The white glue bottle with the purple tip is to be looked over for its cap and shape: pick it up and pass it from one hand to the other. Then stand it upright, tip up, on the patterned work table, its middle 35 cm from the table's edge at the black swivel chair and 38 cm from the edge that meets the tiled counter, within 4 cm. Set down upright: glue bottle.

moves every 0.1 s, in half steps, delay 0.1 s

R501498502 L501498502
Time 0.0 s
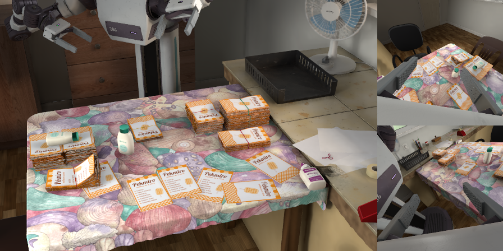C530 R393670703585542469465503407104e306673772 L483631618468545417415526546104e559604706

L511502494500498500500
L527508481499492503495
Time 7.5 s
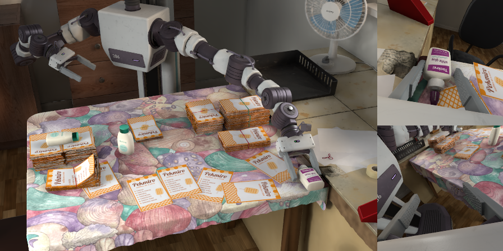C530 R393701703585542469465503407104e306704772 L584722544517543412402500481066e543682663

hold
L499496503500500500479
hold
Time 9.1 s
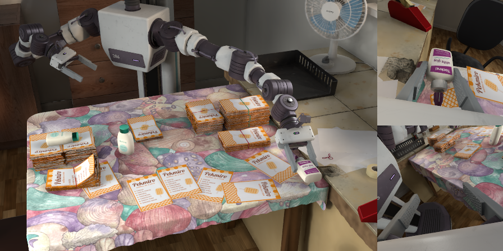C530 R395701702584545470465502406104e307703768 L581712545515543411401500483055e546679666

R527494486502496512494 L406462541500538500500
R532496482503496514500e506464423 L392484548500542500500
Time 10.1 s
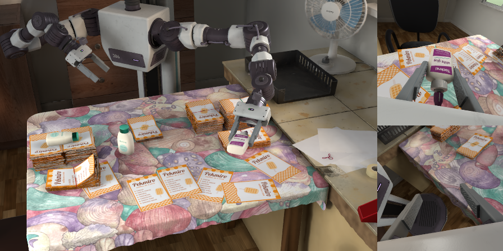C530 R411699691571567479472500404090e312680734 L531703568457543420412500547055e561660688

R534492481504496516496e538438441 L388492571500542500500
R534494481504496516500e539432449 L393494574498542501500
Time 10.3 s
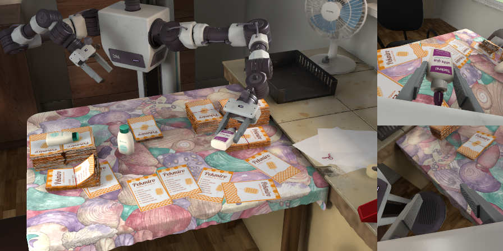C530 R414698689568571481473500404089e315673729 L520703575447543427419500559055e561659690

R531492480502496516497e541430455 L395496575498540501500
R533492479502498516500e547438453 L396500581500538500500
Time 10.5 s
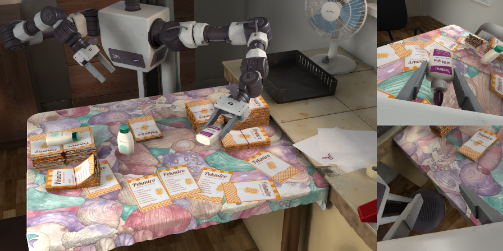C530 R418698687564575483475500403085e319666723 L509703582437543435428501570055e562657692

R534492481504498516500e552440455 L398500582500536500500
R534492481504496516500e553440459 L401500583500536500500
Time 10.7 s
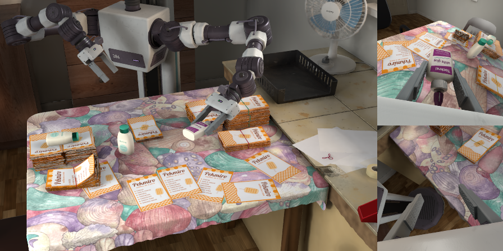C530 R421697685560579484476499403083e323660719 L499703589430543443437501578055e562657693

R534492481504496516496e557438464 L401502585501536502500e501508497
R533494479502496516500e560446465 L406504586501534502500
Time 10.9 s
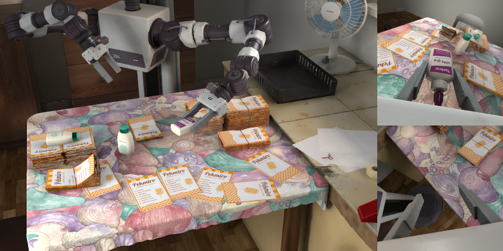C530 R424696683555582487477500403082e328654715 L489704597424543452447501585055e562656693

R531492480502496516497e562444471 L408506587498532501500
R531492480504496516500e565444474 L409506589498532501500
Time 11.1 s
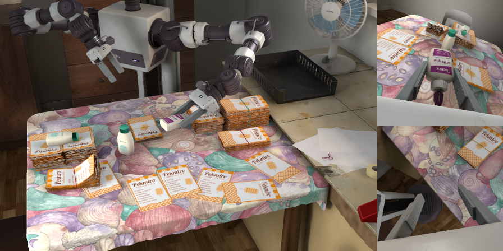C530 R428696680551585488479499402078e334648711 L480704606418543461457500590055e562657693

R532492482504496516500e565444478 L411504588500532500500
R532492482503496514500e565452480 L411506588500530500500
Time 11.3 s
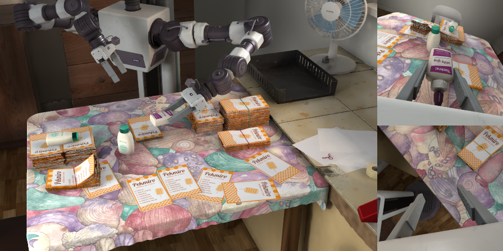C530 R431695678546588490480500402076e341642709 L471705614415543470467501594055e562657693

R530492483501496515497 L411506588500530500500
R524494485502496512500 L414506589500530500500
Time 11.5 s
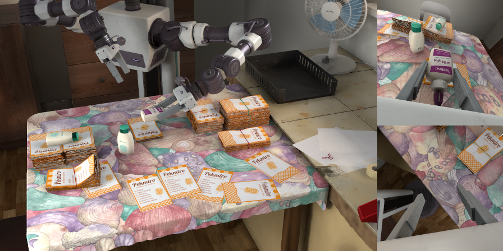C530 R434695676542591492482500402075e347637707 L462706623412543479477501597055e561658691

R519494489502498510500e548470493 L415506589500532500500
R514496493500498506500e535474498 L415508587500530500500
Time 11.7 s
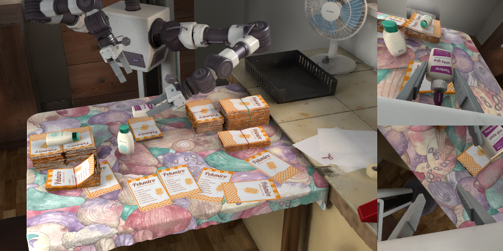C530 R437694674538592494483500401073e353633705 L454707632411543488488501599055e560660688

R511494496500498504500e527482499 L414506589500530500500
R508496497500498504500 L414506589500530500500
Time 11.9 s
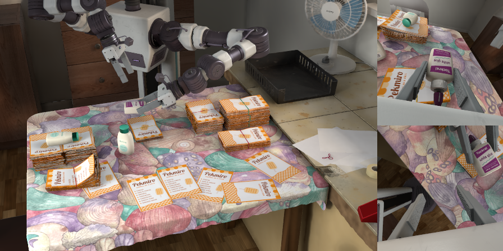C530 R438694673536593494483500401073e357630705 L445708640410543498498501600055e559664684

R507498495501500504500 L417508586500530500500
R504498499 L427520578501528502500
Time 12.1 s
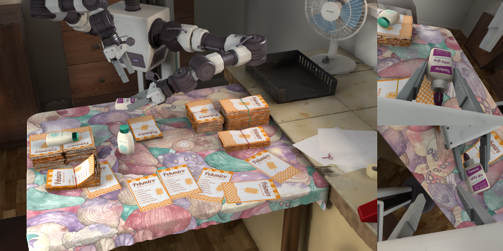C530 R439694673534594494484500401073e359629705 L436709649410543507509501600055e556669679

L438532568501524502500
L462546542500514500500
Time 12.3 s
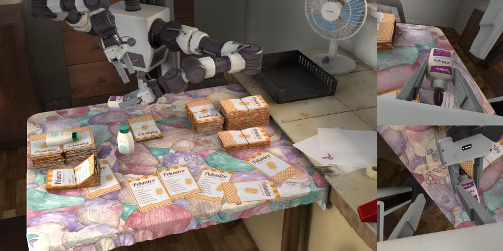C530 R439694672534594495484500401073e361629704 L429711657411543516518501598055e552676673

L485554518
L500548504
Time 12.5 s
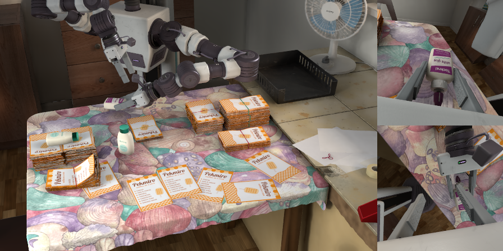C530 R439694672534594495484500401073e361629705 L425716660412543520522501597055e548681669

L501530502
L501514502
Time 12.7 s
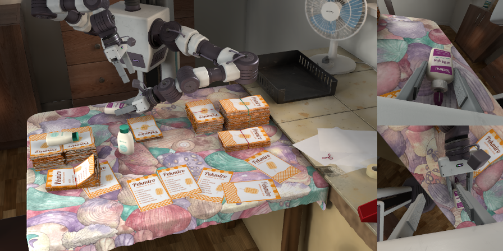C530 R439694672534594495484500401073e361629705 L426721660412543520522501598055e548683669

hold
hold
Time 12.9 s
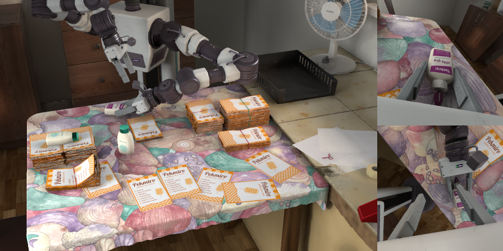C530 R439693672534594495484500401073e361629705 L426721660411542520522501598055e548683669

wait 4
R500498504
hold
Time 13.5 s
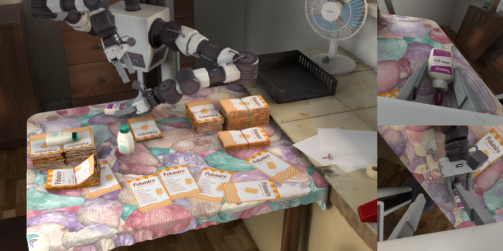C530 R439694672534594495484500401073e361629705 L426721660411542520522501598055e548683669

hold
hold
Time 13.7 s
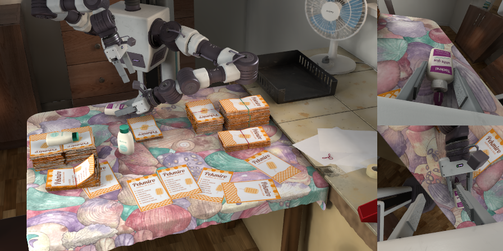C530 R439694673534594495484500401073e361629705 L426721660411542520522501598055e548683669

L501506502499500498517
hold
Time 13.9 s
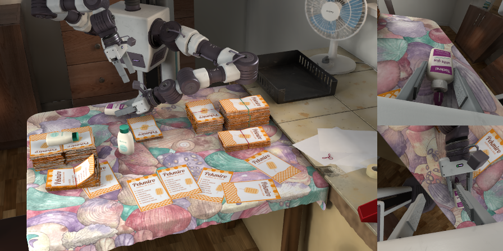C530 R439694673534594495484500401073e361629705 L426721660411542520522501598055e548683669

hold
hold
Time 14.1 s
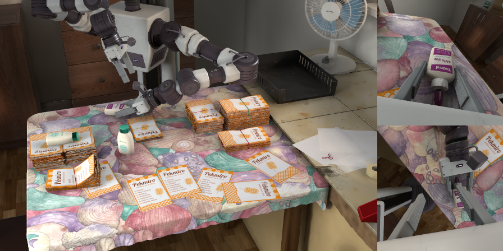C530 R439694673534594495484500401073e361629705 L426722660412542520522501598062e548683669

hold
hold
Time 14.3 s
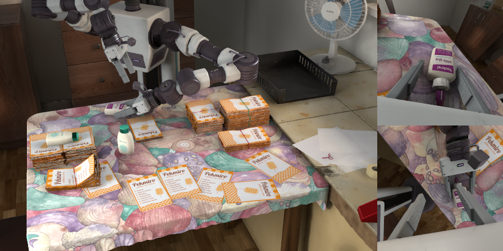C530 R439694673534594495484500401073e361629705 L426722659412542520522501598071e548683669

R499498503 L504492505
L513478501
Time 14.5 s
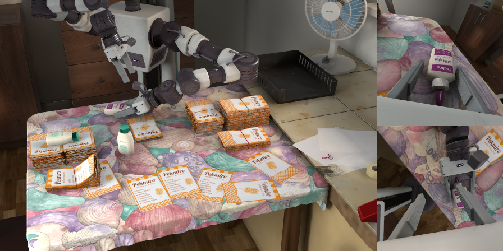C530 R439693673534594495484500401073e361629705 L426722660412542520522501598071e548683669

L526454495500498500500
L541432491502496499500
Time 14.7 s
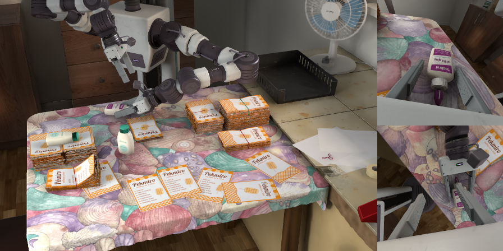C530 R439694673534594495484500401073e360629705 L427720660412543520522501598072e549682670

L549424484508488497497
L550430479515480494500
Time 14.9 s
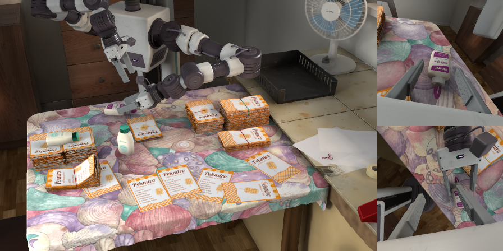C530 R439693673534594495484500401073e361629705 L431714659412543519521500598072e552677673

L545442477521474494495
L540448475523470494500
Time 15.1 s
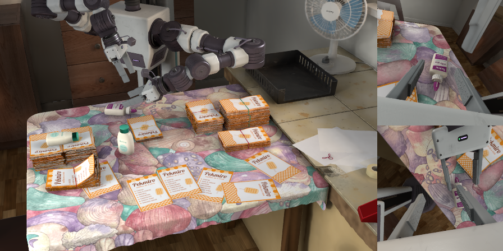C530 R439693673534594495484500401073e361629705 L436707657411544515514495599069e555670678

L538454475523470494497
L538454475523470492500
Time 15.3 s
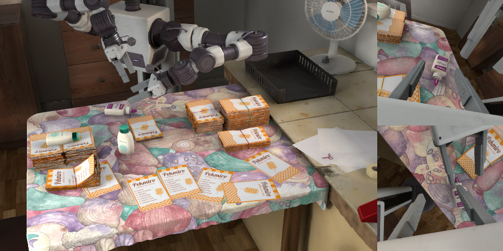C530 R439693673534594495484500401073e361629705 L440702654411544510504487599067e558665683

L539454477523470492500e516476537
L539456477523470492500
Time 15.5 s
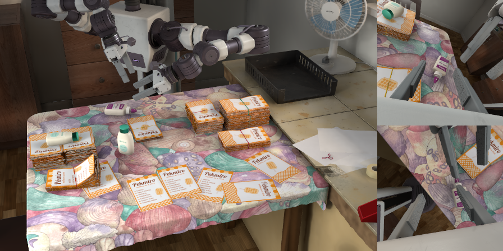C530 R439693673534594495484500401073e361629705 L444698651411546504493479597064e560661687

L539456477523470494495
L540456477523470494500
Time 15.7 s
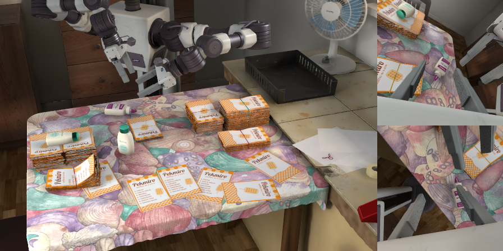C530 R439693673534594495484500401073e360629705 L448693649413549498482471594064e561659691

L540456477523470492497
L540456477523470492500
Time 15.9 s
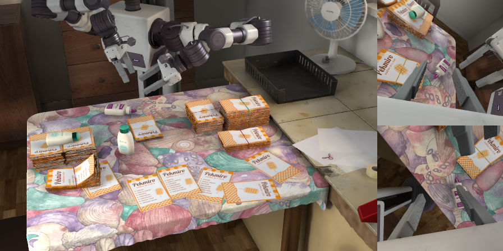C530 R439693673534594495484500401073e360629705 L452689646414551493472464589059e562656694

R493502498 L541456478523470492497
R480510492 L539456479523470492500
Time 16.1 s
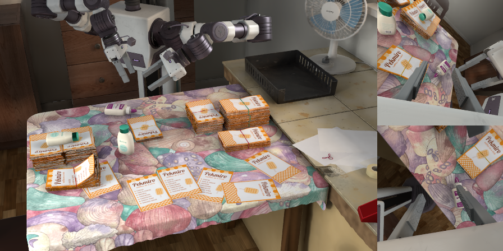C530 R439693673534594495484500401073e360629705 L457685643417554489461458582056e563654696

R459522481 L539456479523470492500
R438534470 L539456479523470492500
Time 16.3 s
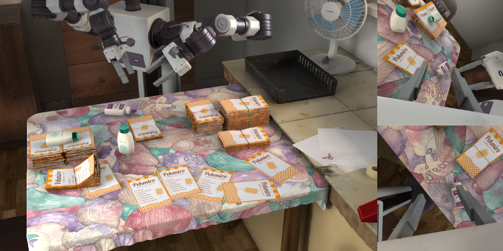C530 R438694672534594495484500401073e359629705 L461680641420558484452453574053e563653697

R426540461 L539458479521472492496
R427540463498500501500 L536462482519474493500
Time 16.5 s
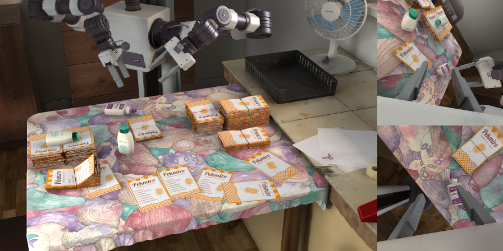C530 R432698669534594495484500401073e356632705 L465676639423561481443449565053e562650697

R440534471 L529470487516478496500
R459522481 L521476492511484496500
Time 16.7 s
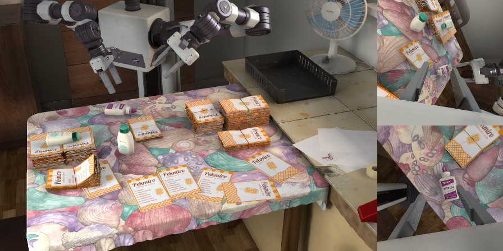C530 R424702664534594495484500401073e351635705 L469672637427564478436446555049e561647698

R477512489 L513486495506492498500
R490504497
